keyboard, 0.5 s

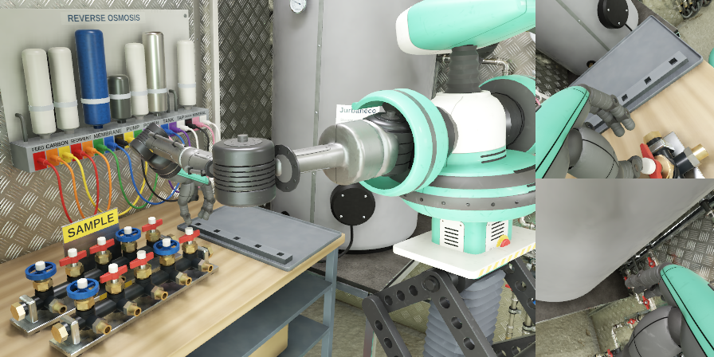R 553 197 1394, 0 100 -1, -13 1 99, 96, tips 15 -12 123, 21 106 124, 4 106 125, -13 107 122, -28 104 102. L -159 452 1052, 0 100 0, -63 0 -78, 30, tips 15 -24 124, 24 -69 125, 7 -69 125, -10 -40 66, -21 -39 60. Base. Camera 597, 0 32 95, 100 -1 0

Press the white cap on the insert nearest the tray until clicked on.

L> f9 x1
